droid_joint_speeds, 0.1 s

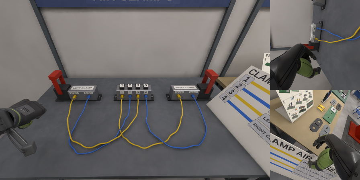R joints 118 70 -90 60 62 -103 67, 446 -640 289, 8 22 -97, 11 -97 -21, 52, tips 15 13 124, 24 80 125, 6 80 125, -10 40 66, -21 39 59. L joints 31 93 -29 141 43 -72 23, 397 396 163, 24 60 -76, -93 36 0, 15, tips 15 -25 124, 15 -68 125, 7 -43 74, -10 -40 66, -21 -39 59. Torso joints 369. Base. Head 0 37. Camera 108 -1 532, 80 0 -61, 0 -100 0

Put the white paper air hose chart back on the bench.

[0.19, 0.20, -0.61, 0.39, 0.29, 0.25, 0.34, 0.56, -0.001, 0.026, 0.000, 0.000, -0.025, 0.000, 0.000, -0.026, 0.000, 0.000, 0.000, 0.000, 0.000, 0.000, 0.000, 0.02, 0.01, 0.02, 0.00, 0.04, -0.01, -0.02, 0.84, 0.000, 0.000, 0.000, 0.000, 0.000, 0.000, 0.000, 0.000, 0.000, 0.000, 0.000, 0.000, 0.000, 0.000, 0.000, -0.009, 0.000, 0.000, 0.00, 0.00, 0.00]
